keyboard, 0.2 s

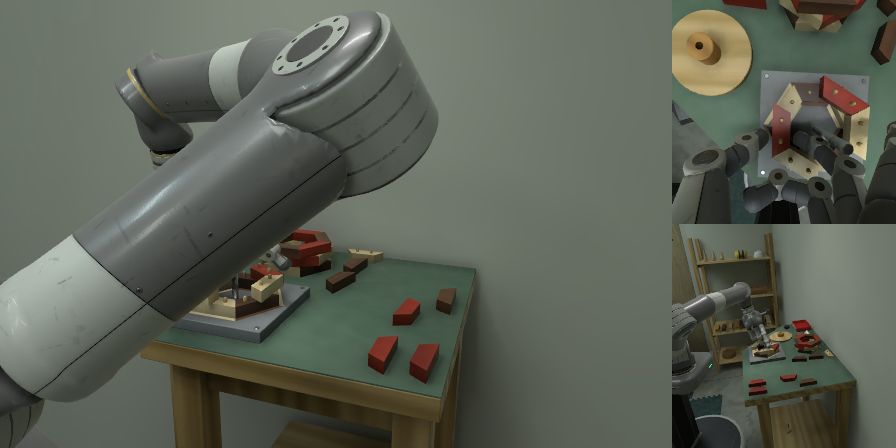R -204 274 754, 9 96 25, 94 0 -34, 32, tips 0 -33 176, 30 126 155, 0 23 178, -30 -25 119. Camera 336, 0 25 97, 100 -1 0

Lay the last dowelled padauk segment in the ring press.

> r17 x1
